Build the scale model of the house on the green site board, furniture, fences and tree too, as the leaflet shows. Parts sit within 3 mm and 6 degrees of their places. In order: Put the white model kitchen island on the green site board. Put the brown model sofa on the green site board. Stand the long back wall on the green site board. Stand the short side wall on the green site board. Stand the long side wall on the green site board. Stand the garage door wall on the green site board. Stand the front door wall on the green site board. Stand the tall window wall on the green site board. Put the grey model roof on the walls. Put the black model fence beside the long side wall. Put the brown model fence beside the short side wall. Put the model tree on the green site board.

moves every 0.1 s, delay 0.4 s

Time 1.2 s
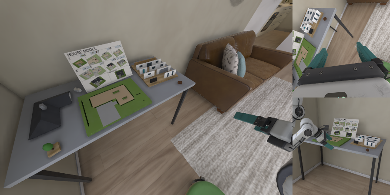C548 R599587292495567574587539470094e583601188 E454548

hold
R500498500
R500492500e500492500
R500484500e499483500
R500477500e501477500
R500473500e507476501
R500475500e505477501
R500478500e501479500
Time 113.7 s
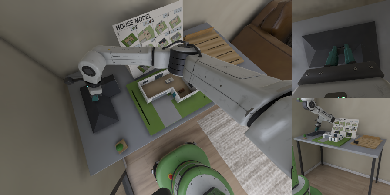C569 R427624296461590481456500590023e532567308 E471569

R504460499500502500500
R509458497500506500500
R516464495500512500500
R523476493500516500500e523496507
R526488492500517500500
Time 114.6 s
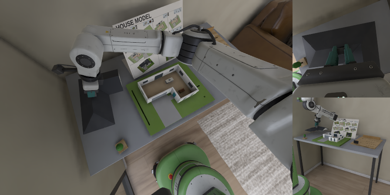C569 R436603293457590490477500597023e542559314 E471569

R531499496499519499500
R533499499500519500500
R534498502500518500500
R537498505500518500500
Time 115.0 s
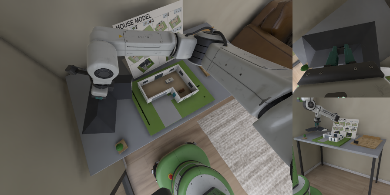C569 R448602290456590502504500600023e552561314 E471569

R540499508500518499500
R544499512500518499500
R546499517500518500500e543506487
R548498521500517500500e547505484
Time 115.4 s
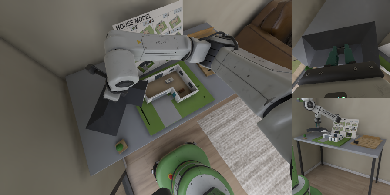C569 R463602291458590514532500595023e564564312 E471569

R549499524500516499500
R549499525500515499500
R549499525500515500500
R549498524500516500500
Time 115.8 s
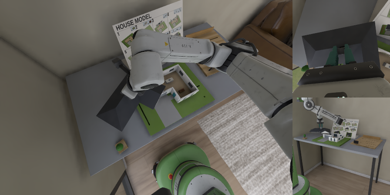C569 R483601297463590524556500583023e582566306 E471569

R549498525500516499500
R549498525500516499500
R549500524500515500500
R544503521500514500500
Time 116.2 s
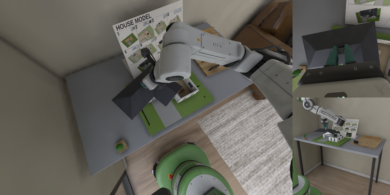C569 R504601308470590532573500568023e603565296 E471569

R537507518500512499500
R522510511500507499500
R508511504
R501507500
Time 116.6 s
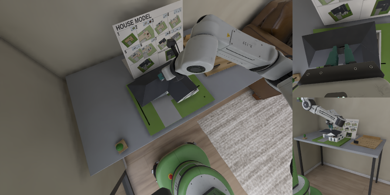C569 R525602317478590538587500550023e618562283 E471569

hold
hold
R499499500
hold
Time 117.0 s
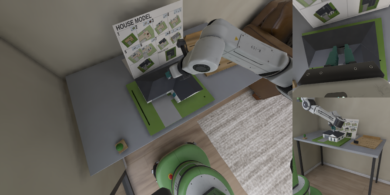C569 R530606320481590539590500545023e622563278 E471569

hold
hold
R500500500500500501500
R500501500
R500502500
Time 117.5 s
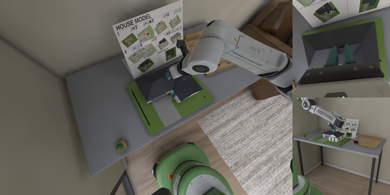C569 R530606320481590539589500545023e621563278 E471569

R500504500
R500505500
R500505499
R500504499
R500503500
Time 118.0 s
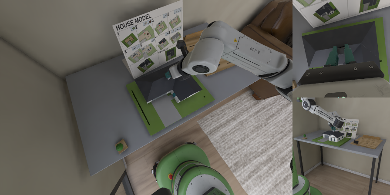C569 R530607320480590539589501545023e622564277 E471569

hold
R500502500
hold
hold
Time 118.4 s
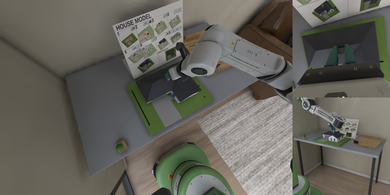C569 R530609320480590539589500545023e622565277 E471569

R500502500500501501512
R500501500
hold
hold
hold
R500499500500500500500
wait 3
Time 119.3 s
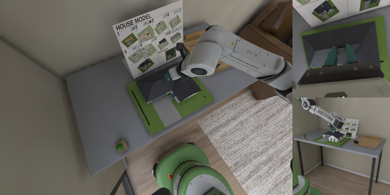C569 R530609320480590539590501544035e622565277 E471569

hold
R500492500
R500482500
R502468500500501500500e500490509
R505460502500503500489
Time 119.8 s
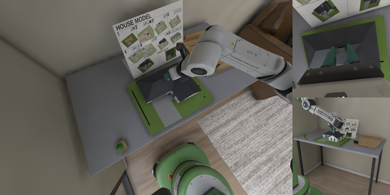C569 R530609320480590539590500544035e622565277 E471569

R516466507500509500500
R527479511500515500500
R533494513500518500500
R534505514500519500500
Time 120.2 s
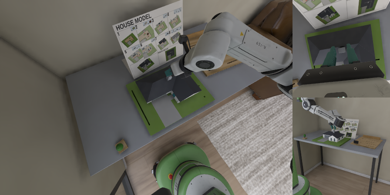C569 R531597321481590540591501542035e622560280 E471569

R534511514500520500500
R534512513500520499500
R534512513500519499500
R534512513500519500500
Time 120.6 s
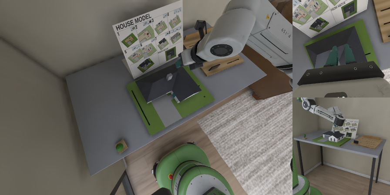C569 R544592326491590543598501519024e626558276 E471569

R534512512500519500500
R534512512500519500500
R534512512500519500500
R534512512500519499500
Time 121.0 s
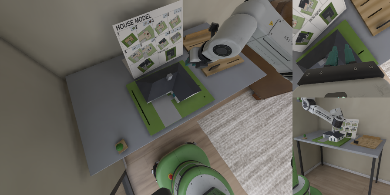C569 R559598331504590544599501490024e629561268 E471569

R533512512500519499500
R533512512500519500500
R534512512500519500500e503496499
R534511512500519500500e504491502
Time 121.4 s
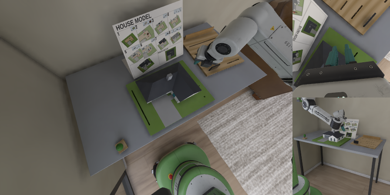C569 R574603336516590541593501462024e630564263 E471569

R534511512500519500500e501496502
R533512511500519500500e501495503
R532512511500519500500e502490506
R533511511500519499500
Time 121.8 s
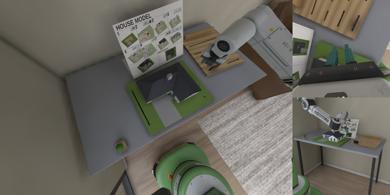C569 R588608341527590534578500438024e631563262 E471569

R532511511500519499500
R530511510500518500500e498498507
R524508508500514500500e501490509
R517505505500509500500e501491507
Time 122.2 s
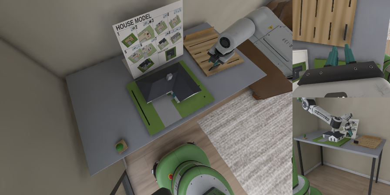C569 R603614346536590525557500418024e631561264 E471569

R508503502500505500500
hold
hold
hold
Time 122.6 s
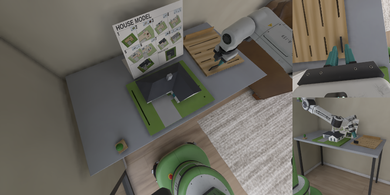C569 R613617349540590517539500408024e631559267 E471569

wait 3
R502509501
R504519502
R505524503
R505523502
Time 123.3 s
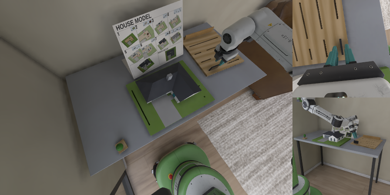C569 R614618349540590516537500407024e631559267 E471569

R504518501
R503512501
R501506501
R500502500
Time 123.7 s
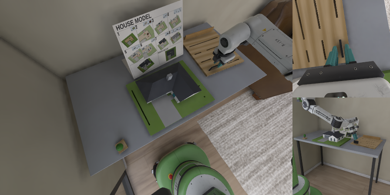C569 R616626350540590516537500407024e629562267 E471569

hold
R500499499500500500476
hold
R500500500
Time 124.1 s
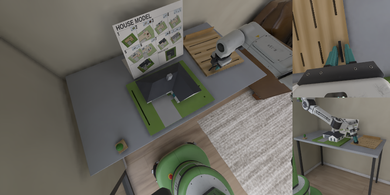C569 R617630350540590516537500407024e628564267 E471569

hold
hold
hold
hold
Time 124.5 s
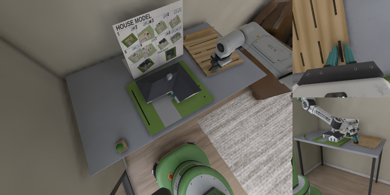C569 R617630350540590516537500407019e628564267 E471569

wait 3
R500493500
R499485499
R496473495
R490467490
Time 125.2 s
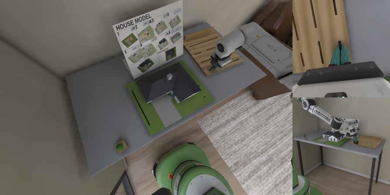C569 R617630350540590516537500407007e628564267 E471569

R480473480500499500500
R471485470500498500500e508492492
R467493465500497500500e508488495
R466498465e507482502
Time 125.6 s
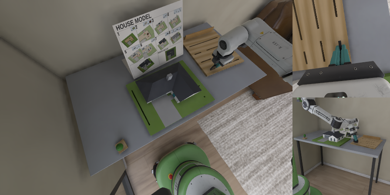C569 R615622349540590516538500407007e631560266 E471569

R465500464499498500500e504487504
R465501463499497500500e502487507
R465502464e500484513
R468505468499498500500e497488516
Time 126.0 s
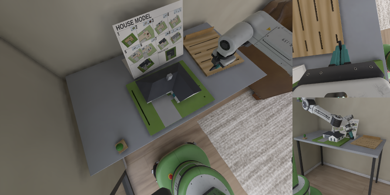C569 R603616337540590518541501409007e634555264 E471569

R478515478e494503510
R488524488e494513503
R495523495500500501500e495511500
R497515499e497508499
